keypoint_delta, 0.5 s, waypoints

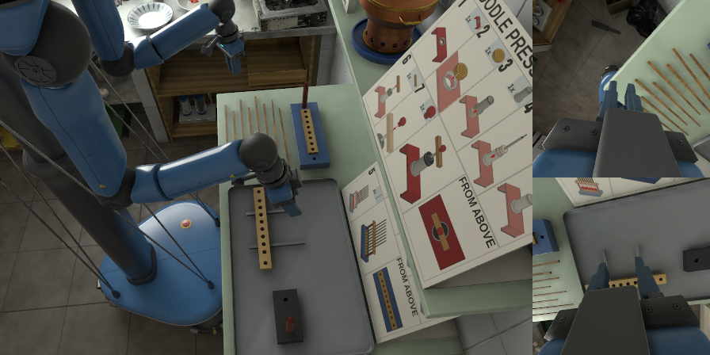R 48 824 482, 34 94 4, 10 1 -100, 44. L -121 870 1018, 7 100 5, 59 0 -81, 16. Base. Camera 978, -2 83 56, 100 2 0

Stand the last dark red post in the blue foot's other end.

R481500306500501498500500498 L500500500 B500500500
